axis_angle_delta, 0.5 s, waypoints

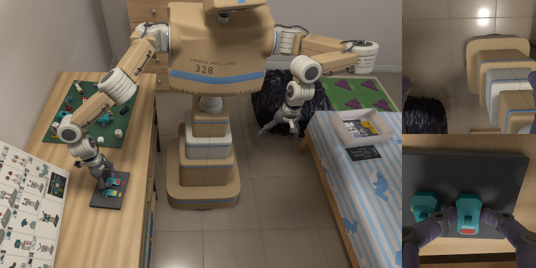R 433 -443 819, 4 21 -98, -99 15 -1, 21, tips 0 -19 145, 0 19 146. L 345 219 997, 0 0 -100, 0 -100 0, 126, tips 0 75 146, 0 -74 147. Base. Camera 943 -171 1784, -61 9 -79, 6 100 7

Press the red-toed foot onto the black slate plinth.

right position: -0.1 0.0 -0.6; rotation: 0.39 -0.78 0.49 0.2; gripper: 0.7; thumb: 0.0 4.2 -3.0; index: 0.0 -5.6 -4.8
left position: 0.0 0.0 0.0; rotation: -0.66 0.74 0.09 0.1
base: 0.0 0.0 0.0
